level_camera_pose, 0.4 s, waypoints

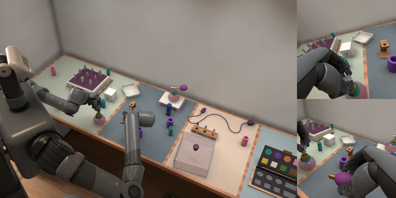R -72 1097 998, -48 87 11, 22 0 97, 25, tips 17 25 123, 25 67 125, 6 66 124, -13 42 57. L -240 1109 1106, 26 97 0, -2 0 -100, 12, tips 17 -34 123, 25 -63 124, 6 -61 124, -14 -43 56. Base. Camera 1230, 2 68 73, 100 -3 0
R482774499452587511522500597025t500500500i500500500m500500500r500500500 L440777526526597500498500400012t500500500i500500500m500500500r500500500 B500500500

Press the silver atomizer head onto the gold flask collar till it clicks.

R466774517442581504508501600010t503527491i499486496m500487495r500499500 L440777527526597500498500400000t503472488i499515494m500515493
